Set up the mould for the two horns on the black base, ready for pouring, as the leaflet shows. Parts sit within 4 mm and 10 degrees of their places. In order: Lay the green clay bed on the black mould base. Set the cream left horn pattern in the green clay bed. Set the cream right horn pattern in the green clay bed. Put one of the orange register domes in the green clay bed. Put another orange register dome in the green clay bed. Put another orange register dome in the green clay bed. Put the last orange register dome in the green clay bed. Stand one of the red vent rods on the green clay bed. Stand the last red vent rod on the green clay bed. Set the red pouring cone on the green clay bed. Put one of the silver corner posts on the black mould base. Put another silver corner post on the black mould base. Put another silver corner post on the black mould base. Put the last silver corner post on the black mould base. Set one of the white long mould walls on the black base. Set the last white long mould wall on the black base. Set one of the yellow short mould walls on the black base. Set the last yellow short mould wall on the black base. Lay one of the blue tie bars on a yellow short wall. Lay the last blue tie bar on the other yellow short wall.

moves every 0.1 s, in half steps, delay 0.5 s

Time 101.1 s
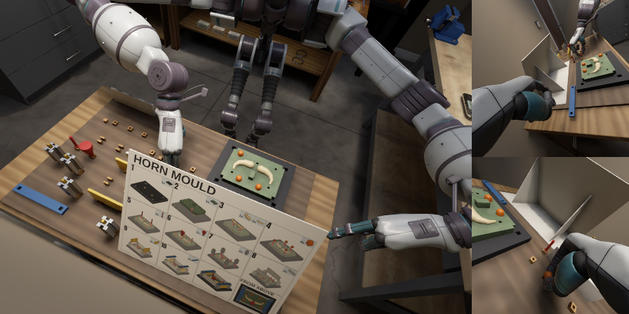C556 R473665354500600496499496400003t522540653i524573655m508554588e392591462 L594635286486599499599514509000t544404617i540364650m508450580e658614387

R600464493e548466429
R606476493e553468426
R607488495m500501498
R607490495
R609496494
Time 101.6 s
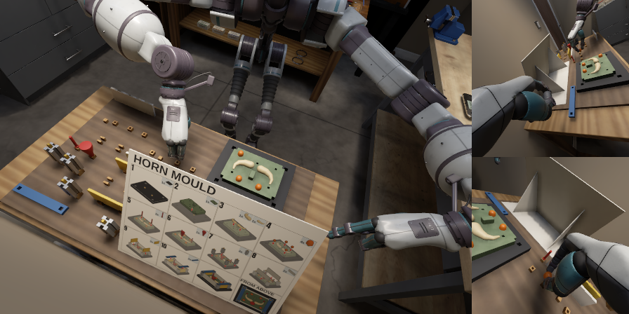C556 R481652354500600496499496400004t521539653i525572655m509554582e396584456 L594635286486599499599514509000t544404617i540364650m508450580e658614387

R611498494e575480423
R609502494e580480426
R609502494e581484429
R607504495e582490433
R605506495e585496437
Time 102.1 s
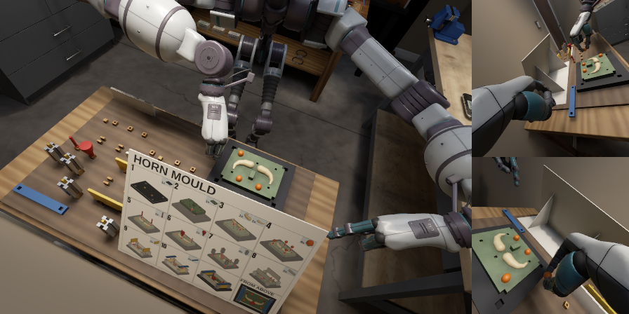C556 R505647352500600497499497400004t521539653i524572655m509555579e408579440 L594635286486599499599514509000t544404617i540364650m508450580e658614387

R597514496e579498445
R584522495
R555530496
R529530498
R508520500
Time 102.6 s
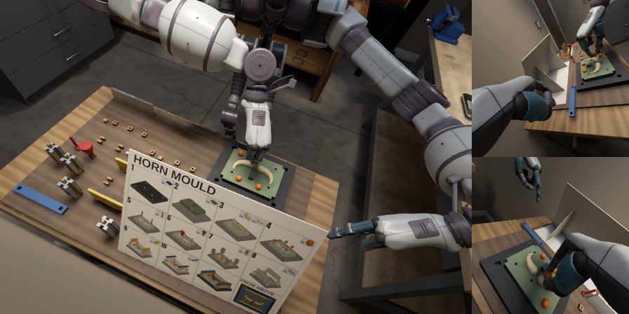C556 R536648350500600497499497400004t521539653i524572655m509555579e432574418 L594635286486599499599514509000t544404617i540364650m508450580e658614387

hold
hold
hold
hold
hold
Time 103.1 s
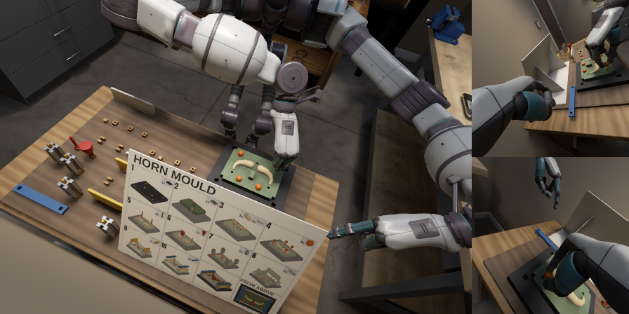C556 R552653348500600497499497400004t521539653i524572655m509555579e443576410 L594635286486599499599514510000t544404617i540364650m508450580e658614387

hold
R499500498
R500502494500498500500
R502504493
R501508498
R500510500
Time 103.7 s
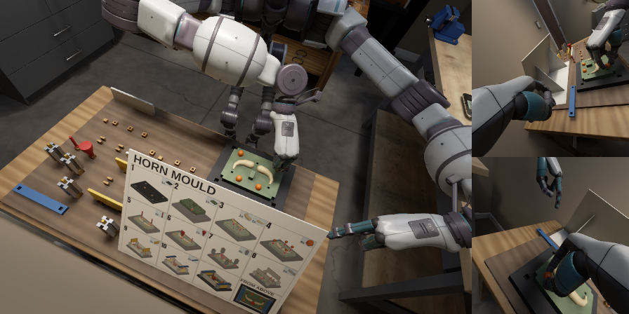C556 R552654349500600497499497400004t521539653i524572655m509555579e443577410 L594635286486599499599514509000t544404617i540364650m508450580e658614387

R500510500
R500506500
hold
hold
hold
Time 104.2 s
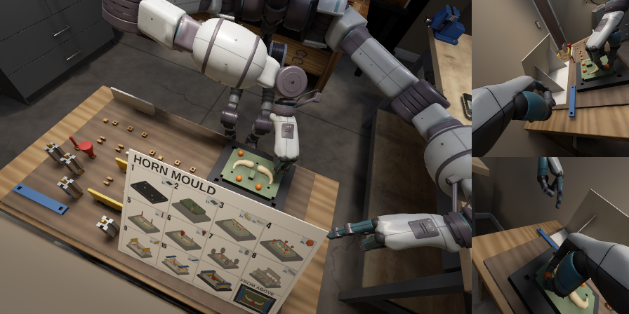C556 R552655348500600497500497400004t521539653i524572655m509555579e443578409 L594635286486599499599514509000t544404617i540364650m508450580e658614387

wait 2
Rt502507498i501493498
Rt499500500i500499500
Rt500499500i500501500
hold
Rt500499500i500501500
hold
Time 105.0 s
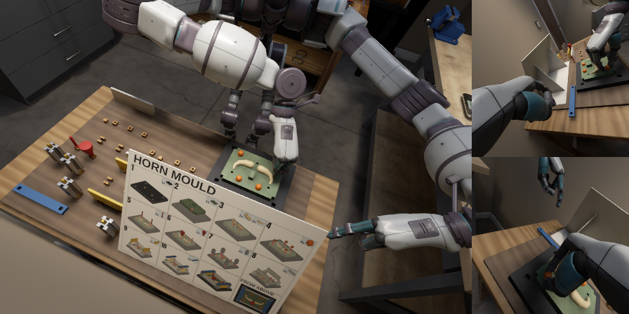C556 R552656348500600497500497400004t521539653i524572655m509555579e443578409 L594635286486599499599514509000t544404617i540364650m508450580e658614387

Rt500495500i499505500m500500501
Rt501494500i499508499m500500502
Rt501496500i499507499m500499509
Rt500499500m500499506
Rt500502500m500497506
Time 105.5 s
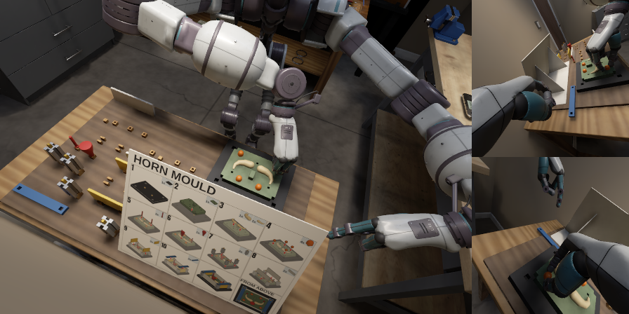C556 R552656348500600497500497400007t521537653i524574655m509555579e443578409 L594635286486599499599514509000t544404617i540364650m508450580e658614387

Rt500503500m500500506
R496488499t500504500i500498500m500501507
R485464498500502500500t500504499
R460450493500506500500t500501500i499500500
R429450488500512500500t500501500i500499500m500500501
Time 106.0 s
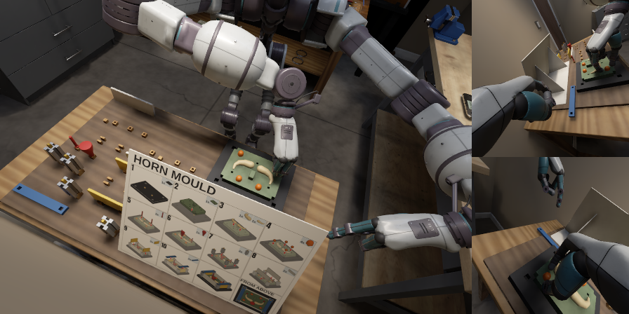C556 R552656348500600497500497400015t521532653i523582655m509554586e443578409 L594635286486599499599514509000t544404617i540364650m508450580e658614387

R402466481502516499500t500505499i501495499m500500499e442484543
R391482479502518499500t499500500i500499500m500500501e437492546
R389494479502518499500t500502500i500498500m499500500e441500545
R389498479501518502500t500505499i500495499m500500498e441506545
R391498479501518502500t500499500i500501500m500499500e446506543
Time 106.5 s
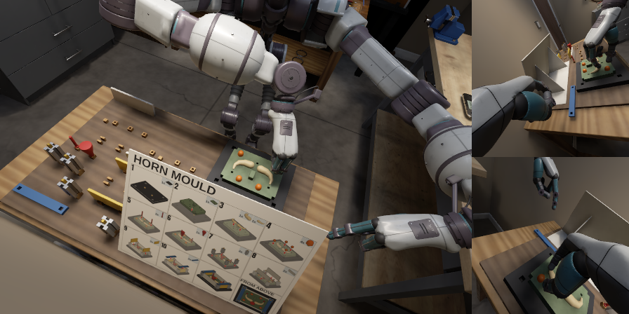C556 R547649347500600497498497400011t522536653i523581655m509555593e438575414 L594635286486599499599514509000t544404617i540364650m508450580e658614387

R390500481502518501500m500500501e447506545
R390502481502518499500
R389504479500518500500t500498501
R394508480500518500500
R402510481501516502500e467508535
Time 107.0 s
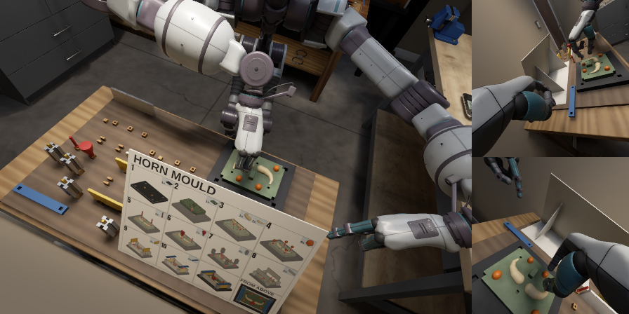C556 R519645342500600498482498402004t522540652i524576654m508554592e422575426 L594635286486599499599514509000t544404617i540364650m508450580e658614387

R420512484501512502500
R447514489501508502500
R471514494500506500500
R489508497
hold
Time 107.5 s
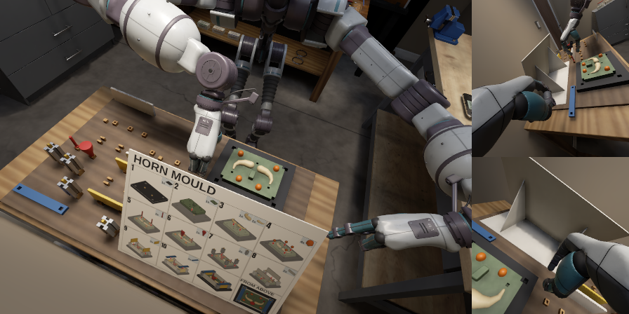C556 R491647337500600499467499406010t521537653i524579654m508554593e410578437 L594635286486599499599514509000t544404617i540364650m508450580e658614387

hold
hold
hold
R500520500
R500540500
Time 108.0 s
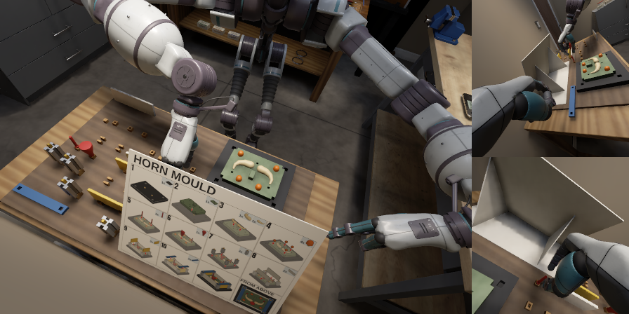C556 R481649335500600499461499408010t521537653i524579654m508555593e408580439 L594635286486599499599514509000t544404617i540364650m508450580e658614387

R498544501
R498530501
R498514501
hold
R500500500
Rt500503500
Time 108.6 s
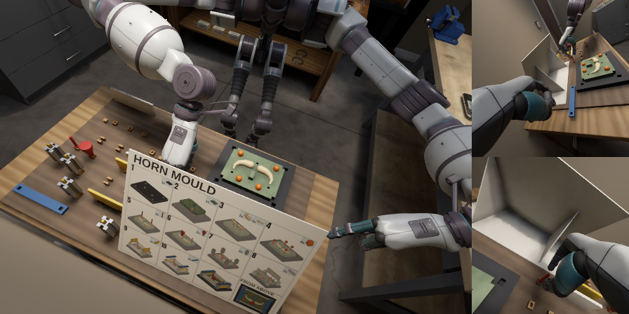C556 R481654336500600499461499408010t521537653i524579654m508555593e408582439 L594635286486599499599514509000t544404617i540364650m508450580e658614387

Rt500506500i500497501
hold
Rt500505500i500496500
Rt500505500i501494500
Rt500505500i501494500
Rt500505500i501494500
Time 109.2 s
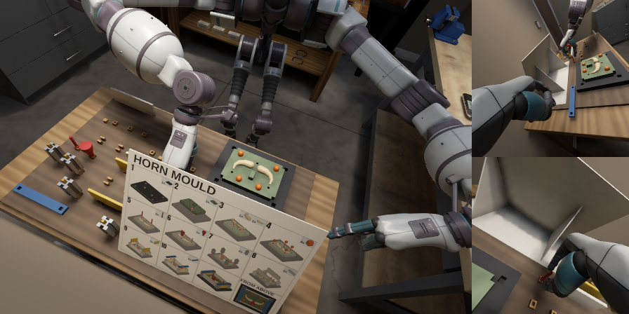C556 R481657336500600499461499408008t521538653i524579654m508555593e407584439 L594635286486599499599514509000t544404617i540364650m508450580e658614387

Rt500505500i501494500
Rt500503499i500496499m500500499
Rt501507497i501492497m500500497
Rt501512495i502488495m500499496
Rm500500496
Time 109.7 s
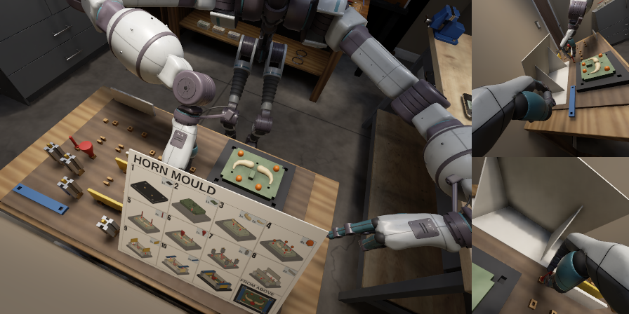C556 R481657336500600499461499408000t521546654i524572656m508555593e407584439 L594635286486599499599514509000t544404617i540364650m508450580e658614387

R500498500t501512496i502488496m501500496
R500488500m501500496
R502474501m500500496
R513454502m500500496e506476500
R530444508e515466493
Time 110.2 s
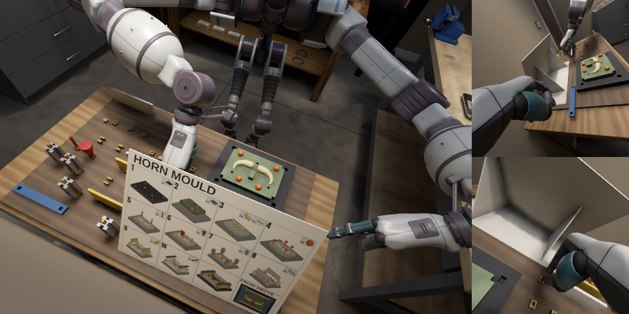C556 R481657336500600499461499408000t521547653i525570655m508554590e407584439 L594635286486599499599514509000t544404617i540364650m508450580e658614387

R558448514m500500496e529464479
R585462520
R601482524m500500496
R604492521
R598502520t502512496m500501498e554482452
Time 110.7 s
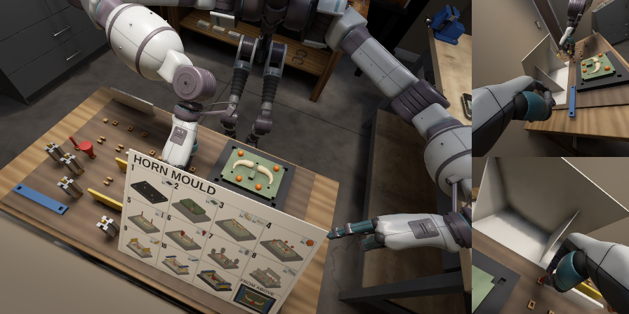C556 R481652336500600499461499408000t521548653i524570655m509554585e408581439 L594635286486599499599514509000t544404617i540364650m508450580e658614387

R585506520
R563508514
R540510509
R518508503
R505504503
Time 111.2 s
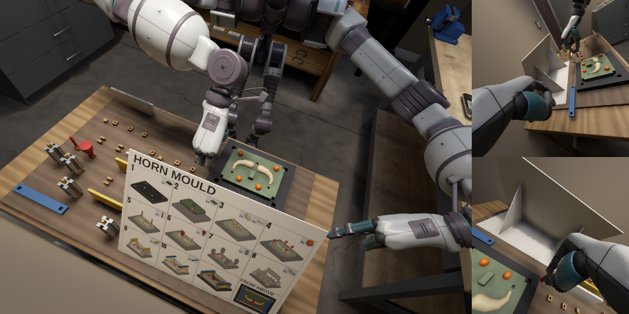C556 R505644341500600499461499408000t521548653i524570655m509555579e421574427 L594635286486599499599514509000t544404617i540364650m508450580e658614387

hold
hold
hold
R499500498
hold
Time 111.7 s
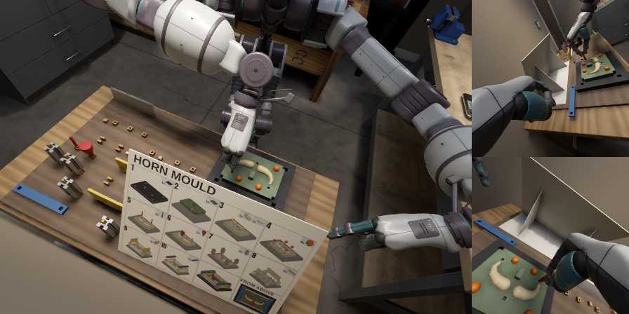C556 R517646343500600499461499408000t521548653i524570655m509555579e427573422 L594635286486599499599514509000t544404617i540364650m508450580e658614387

hold
hold
R500500500498500501500
R500502500494498502500
R500506500492498502500
R500510500
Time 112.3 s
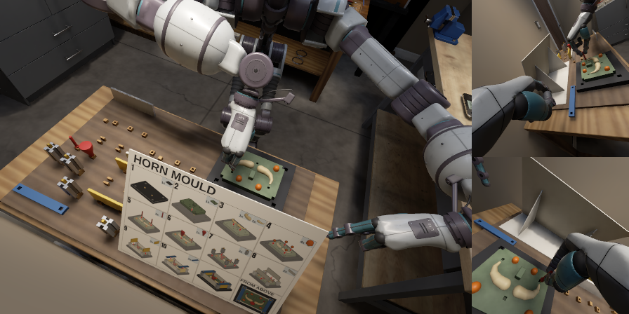C556 R517646343500600499461499408000t521548653i524570655m509555579e427573422 L594635286486599499599514509000t544404617i540364650m508450580e658614387

R500512500
R499512498
R500512500
R500512500
R500510500
hold
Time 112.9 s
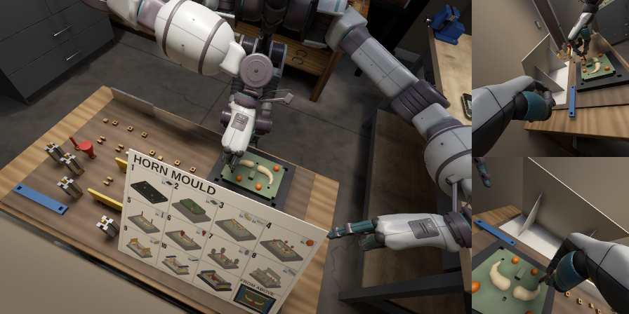C556 R517647343499600495462495408000t521548653i524570655m509555579e426574422 L594635286486599499599514509000t544404617i540364650m508450580e658614387

hold
hold
hold
Rt503511497
hold
